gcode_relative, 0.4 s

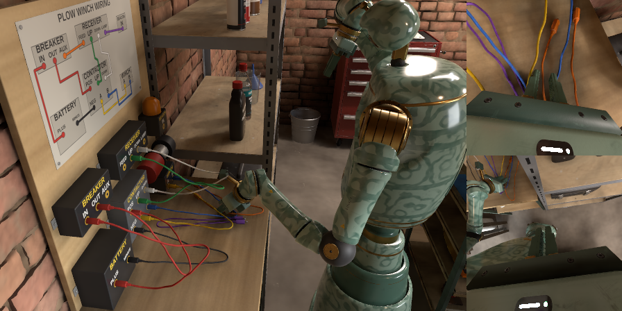R 264 -105 418, 32 12 -94, 35 -94 0, 6. L 500 225 17, 62 -17 -76, -27 -96 -1, 21. Base. Camera 64 1118 794, 35 -79 -50, -92 -40 0

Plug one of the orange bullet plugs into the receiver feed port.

T1 G91 G1 X0.0 Y0.0 Z0.0 A0.0 B0.0 C0.0 S8.1
T2 G91 G1 X4.0 Y-1.8 Z-0.3 A-0.1 B0.1 C-0.2 S22.2
